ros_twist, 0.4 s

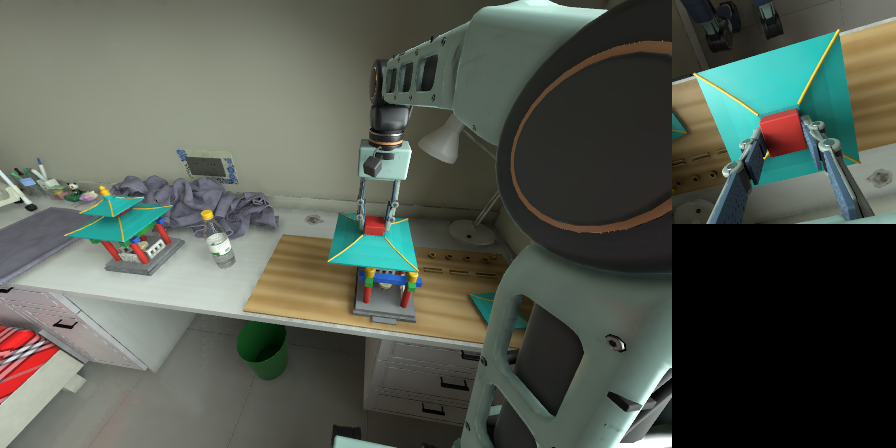R 450 123 275, -1 0 -100, -1 100 0, 45. Base. Camera 6 148 589, 79 12 -59, 15 -99 0

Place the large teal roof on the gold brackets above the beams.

twist: {linear: {x: 0.003, y: -0.113, z: -0.060}, angular: {x: 0.00, y: 0.00, z: 0.00}}
gripper: {position: 0.036}
cmd_vel: {linear: {x: 0.000, y: 0.000}, angular: {z: 0.000}}
